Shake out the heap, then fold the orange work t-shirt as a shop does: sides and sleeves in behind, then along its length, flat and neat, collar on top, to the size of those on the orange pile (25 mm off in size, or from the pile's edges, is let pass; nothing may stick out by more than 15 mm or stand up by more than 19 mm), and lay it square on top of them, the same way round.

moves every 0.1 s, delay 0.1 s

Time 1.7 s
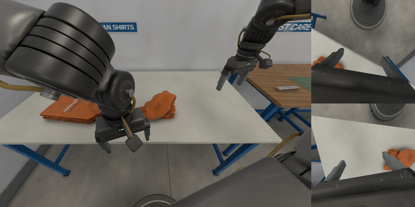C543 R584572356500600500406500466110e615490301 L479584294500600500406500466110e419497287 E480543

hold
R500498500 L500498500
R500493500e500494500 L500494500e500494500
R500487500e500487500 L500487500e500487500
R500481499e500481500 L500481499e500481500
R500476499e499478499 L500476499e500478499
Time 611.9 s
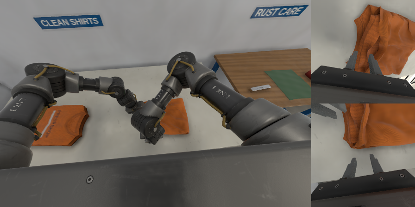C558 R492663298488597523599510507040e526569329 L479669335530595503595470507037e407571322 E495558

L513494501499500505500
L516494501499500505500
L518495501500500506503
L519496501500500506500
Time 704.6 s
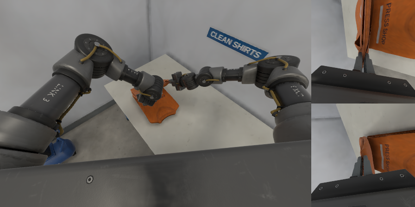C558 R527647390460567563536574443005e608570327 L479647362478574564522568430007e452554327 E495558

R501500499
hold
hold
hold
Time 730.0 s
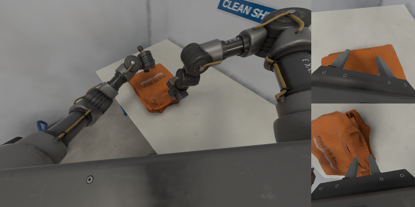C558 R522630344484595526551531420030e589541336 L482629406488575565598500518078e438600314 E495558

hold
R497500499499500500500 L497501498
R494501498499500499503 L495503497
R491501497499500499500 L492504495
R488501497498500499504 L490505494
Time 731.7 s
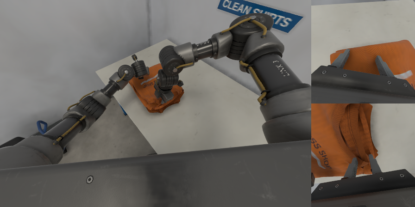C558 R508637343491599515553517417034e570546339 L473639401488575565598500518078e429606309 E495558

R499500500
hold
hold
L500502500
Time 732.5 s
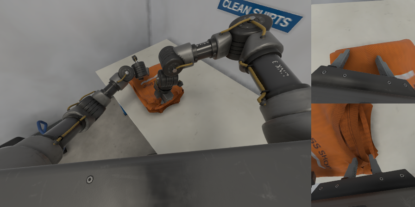C558 R508637343491598515553517417034e569546340 L473641401488575566598500518078e428606309 E495558

L500505500501499500497
L500505500
L500505500
L500505500
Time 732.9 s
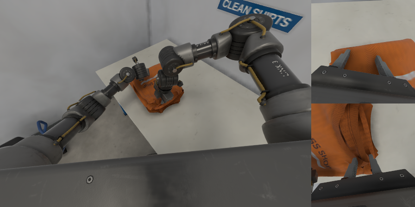C558 R508637343491598515553517417034e569546340 L473643402487574566598500519075e428606309 E495558

L500506499
L500506499
L500500500500500500503
L500500500499500499500
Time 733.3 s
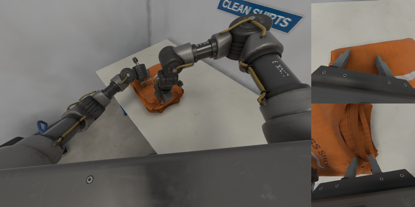C558 R508637343491598515553517417034e569546340 L473643402487573567598501519075e428606310 E495558

hold
hold
hold
hold
R500502500 L500501500500500499497
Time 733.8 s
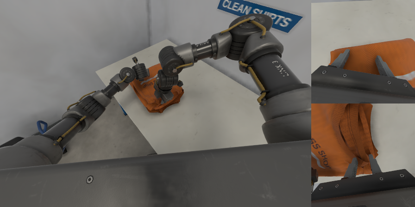C558 R508637343491598515553517417034e569546340 L473643402487574566598500519078e428606309 E495558

R500504500
R500507500 L500502499499500500500
R500508500 L500502499
R500510500
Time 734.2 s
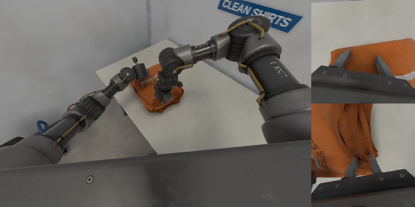C558 R508640343491598515553517417034e569548340 L473643402487574566598500519075e428606309 E495558

R500510500
R500508500
R500505500 L500502500499500499503
hold
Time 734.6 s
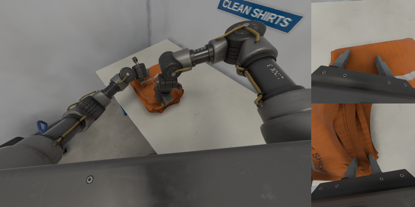C558 R508643343491598515553517417034e569550340 L473643402487574566598500518075e428606309 E495558

hold
hold
hold
hold
hold
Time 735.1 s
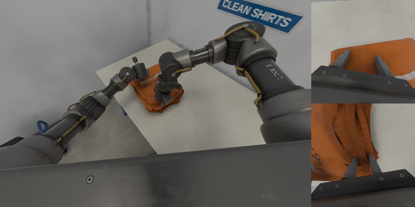C558 R508643343491598515553517417034e569551340 L473643402488575565598500518078e428606309 E495558

L500502499500500499497
hold
hold
L500502500500500500509
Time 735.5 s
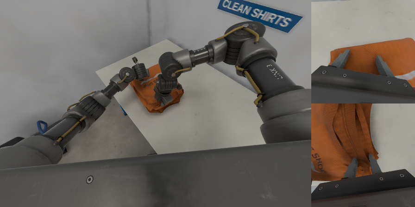C558 R508643343491598515553517417034e569550340 L473643402488574566598500518078e428607309 E495558

hold
hold
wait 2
R499501501500500500497
R499501502500500500494
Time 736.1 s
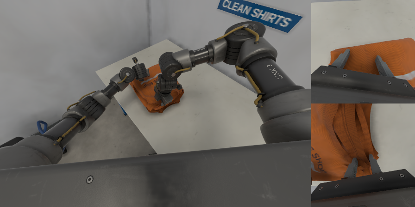C558 R508643343491598515553517417034e569551340 L473643402488574566598500518077e428606309 E495558

R499501502
R498501502500500500495
R498501502
R498501502500500500496
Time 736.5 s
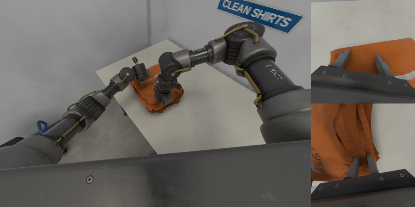C558 R507643344491598515553518417025e568551340 L473643402488574566598500518077e428606309 E495558

R499501502
R499501502
hold
hold
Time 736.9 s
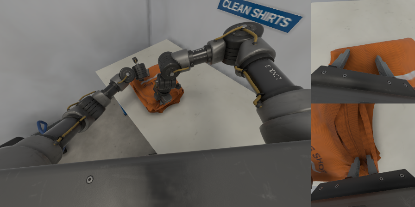C558 R507644344491598515553518417022e568551340 L473643402488574566598500518077e428606309 E495558

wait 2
R499500501500500500497
R499500502500500500492
R498500503
R498500502500500500497
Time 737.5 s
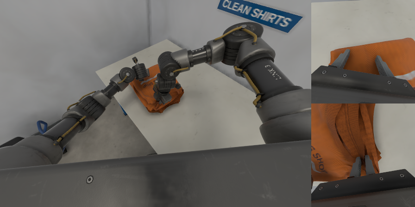C558 R506644345491598515553518417014e568551340 L473643402488574566598500518077e428606309 E495558

R499500502
R499500502
hold
hold
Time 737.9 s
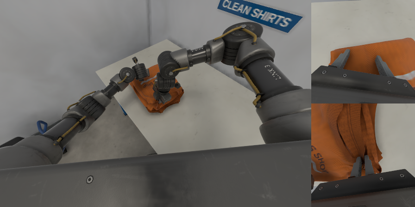C558 R506644346491598515553517417011e568551340 L473643402488574566598500518077e428606309 E495558

R500500500500500500497
hold
hold
R499501501500500500497
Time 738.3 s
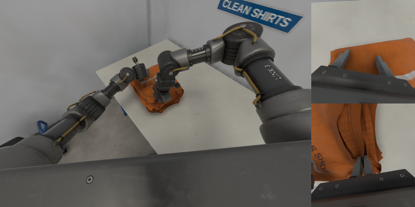C558 R506643346491598515553518417007e568551340 L473643402488574566598500518077e428606309 E495558

hold
R500501500
hold
hold
R500501500500500500490
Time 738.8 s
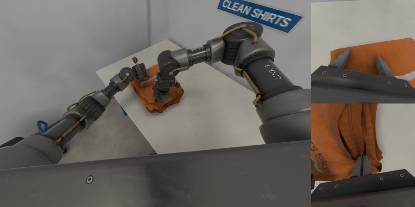C558 R506643346491598515553518417004e568551340 L473643402488574566598500518077e428606309 E495558

hold
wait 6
R500500499
R500499499
R500497499499500499500
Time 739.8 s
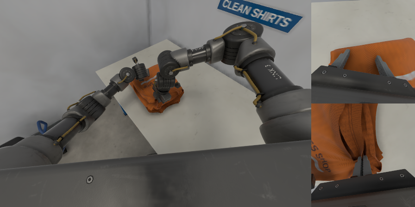C558 R506643346490598515553518417003e568550340 L473643402488574566598500518077e428606309 E495558

R500496499
R500496499499500500500
R501496498
R503497497
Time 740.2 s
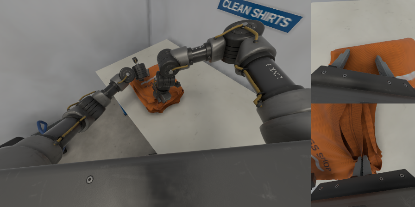C558 R506641345491599514553517417003e568549340 L473643402488574566598500518077e428606309 E495558

R504497496
R505498496
R504499495
R504500496
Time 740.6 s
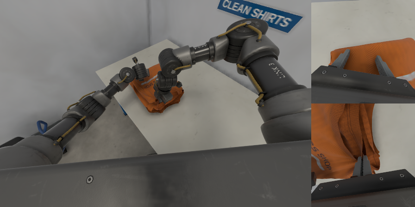C558 R508640344491599514552517417003e570549340 L473643402488574566598500518077e428606309 E495558

R503500497
R502500498
hold
hold
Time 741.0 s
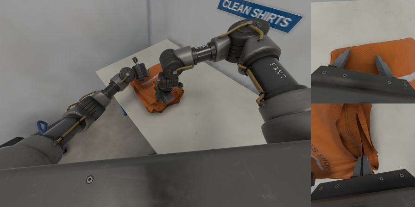C558 R508640343491599514553517417004e570549340 L473643402488574566598500518077e428606309 E495558

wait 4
R501500500
R502500501
R503500501
R505500502
R506500503
R507500504
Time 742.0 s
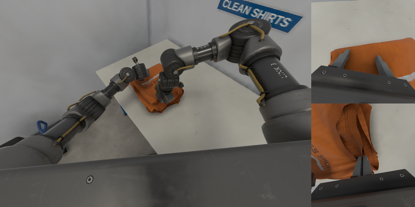C558 R510640343491599514553517417004e572549340 L473643402488574566598500518077e428606309 E495558

R507500503
R507500503
R506500503
R505500503
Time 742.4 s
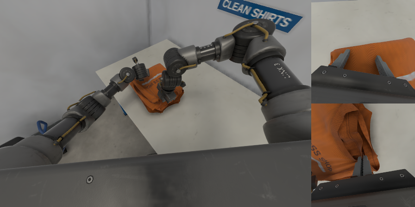C558 R512640345490599514553517417004e575549339 L473643402488574566598500518077e428606309 E495558

R504500502
R503500501
hold
R501500500
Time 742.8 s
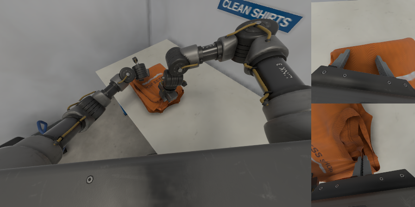C558 R514640346490599514553517417004e576549339 L473643402488574566598500518077e428606309 E495558

R501500500500500499500
hold
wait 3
R501500500
R502500501500500500500
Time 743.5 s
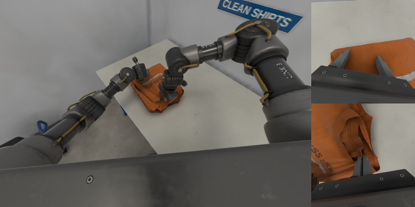C558 R514640346491599514553517417004e576548339 L473643402488574566598500518077e428606309 E495558

R504500502
R504500503
R503500503
R501500503
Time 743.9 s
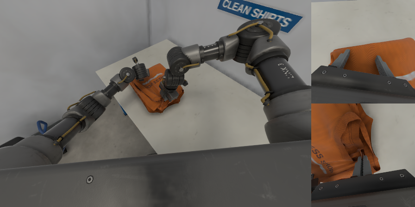C558 R515640347491598515553517417004e577548339 L473643402488574566598500518077e428606309 E495558

R500501503
R498502504
R498503504
R498502503
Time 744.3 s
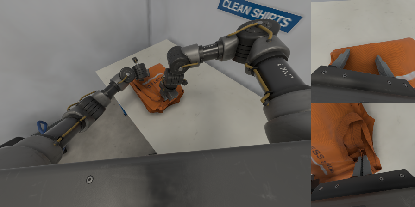C558 R514641348491599514553517417003e577549339 L473643402488574566598500518077e428606309 E495558

R499501502
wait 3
R500500500500500500510
R500500500500500500503
R500500500500500500508
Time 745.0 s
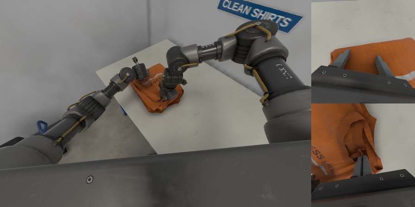C558 R514641349491599515553517417003e576549339 L473643402488574566598500518077e428606309 E495558

hold
hold
hold
R500500501500500500511
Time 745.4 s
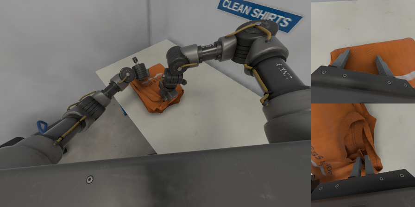C558 R514641349491599515553517417011e576549339 L473643402488574566598500518077e428606309 E495558

hold
R499500500500500500508
hold
R500498500
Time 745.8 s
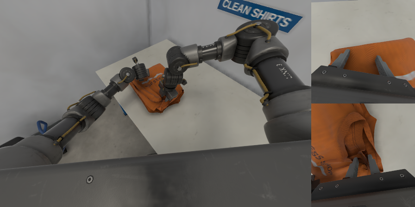C558 R514641349491599515553517417031e576549339 L473643402488574566598500518077e428606309 E495558

R500496500e499494500
R500493500e500492500
R500491500e500490500
R501489500500500500504e503492499 Le501502499
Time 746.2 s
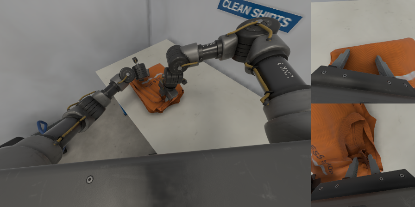C558 R514639349491599515553517417031e576547339 L473644402488574566598500518077e428606309 E495558

R503489500e504492499
R505489500500500500505
R507489501
R507491501
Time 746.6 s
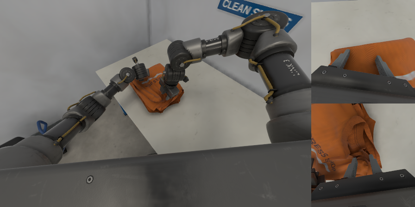C558 R516634349491598515553518417036e579543339 L473643402488574566598500518077e428607309 E495558

R506493501
R504495500
hold
hold
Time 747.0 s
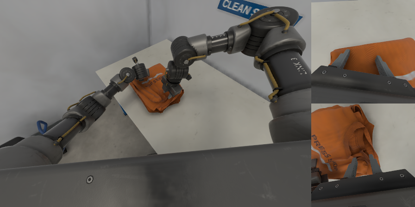C558 R518631349491598515553517417036e581541338 L473643402488574566598500518077e428607309 E495558

R500500501
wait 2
R502501502
R505502504
R509504506
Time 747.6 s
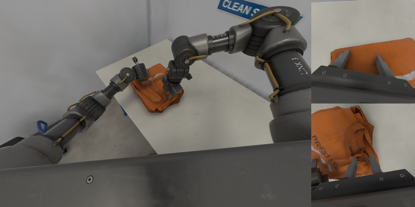C558 R519632349491598515553517417036e582541338 L473643402488574566598500518077e428607309 E495558

R511505508
R514506510
R515506511
R515506510
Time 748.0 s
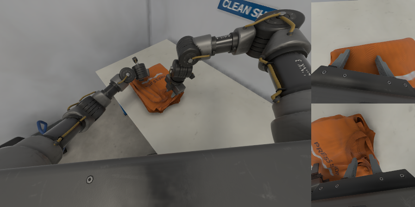C558 R524634353491598515553517417036e586543337 L473643402488574566598500518077e428607309 E495558

R513505509
R510504507
R507503505
R503501503
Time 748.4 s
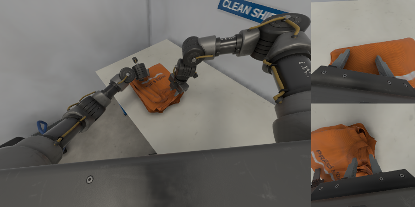C558 R529636356491598515553517417036e590544336 L473643402488574566598500518077e428607309 E495558

hold
hold
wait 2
R500502501
R499503501500500500504
